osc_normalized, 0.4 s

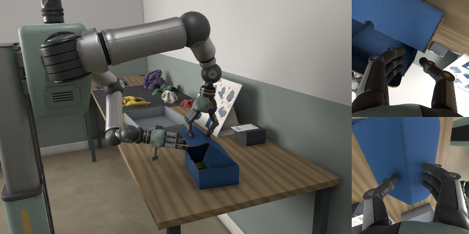R 526 -8 1000, -22 3 -97, -96 15 22, 54, tips 0 -37 145, 23 35 147, 0 35 146, -23 36 147. L 501 95 927, 93 -30 -22, 21 91 -35, 33, tips 0 29 144, 23 -18 146, 0 -21 146, -23 -23 146. Base. Camera 58 -1114 1425, 31 91 -29, 94 -33 -5

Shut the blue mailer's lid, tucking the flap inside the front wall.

[0.002, 0.000, -0.001, 0.000, 0.000, 0.000, 0.14, 0.000, 0.000, 0.000, 0.000, 0.008, 0.004, 0.000, 0.000, 0.000, 0.000, 0.000, 0.000, -0.120, 0.239, 0.076, -0.004, 0.321, -0.251, 0.26, 0.000, -0.034, 0.010, 0.000, -0.027, 0.002, 0.000, -0.022, -0.001, 0.000, -0.010, 0.000, 0.000, 0.000, 0.000]
